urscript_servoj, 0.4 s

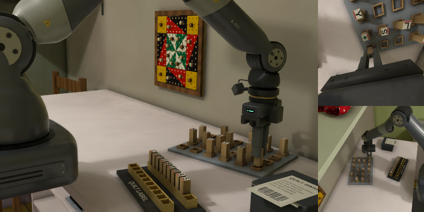R joints 14 61 68 0 52 60, 591 -136 55, 0 0 -100, 96 27 0, 15. Torso joints 580. Base. Camera -77 -730 351, 53 82 -21, 84 -54 1
servoj([0.2503, 1.0654, 1.1796, -0.0006, 0.8996, 1.0494])
rq_move(220)
set_torso([0.580])
set_base([0.000, 0.000, 0.0000])

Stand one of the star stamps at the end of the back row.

servoj([0.2554, 0.9635, 1.2052, -0.0017, 0.9753, 0.9781])
rq_move(255)
set_base([0.000, 0.000, 0.0002])
